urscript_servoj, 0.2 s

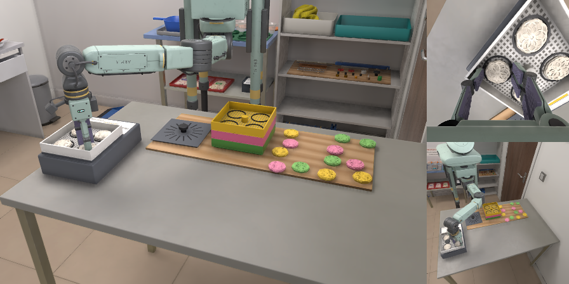R joints -5 101 88 61 81 96 0, 803 -290 102, 0 0 -100, -84 -54 0, 56. Torso joints 618. Base. Camera 1719 247 656, -86 -16 -49, -17 99 -2
servoj([-0.0797, 1.7547, 1.5441, 1.0722, 1.4190, 1.6809, -0.0046])
rq_move(135)
set_torso([0.618])
set_base([0.000, 0.000, 0.0000])

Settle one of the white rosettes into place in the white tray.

rq_move(154)
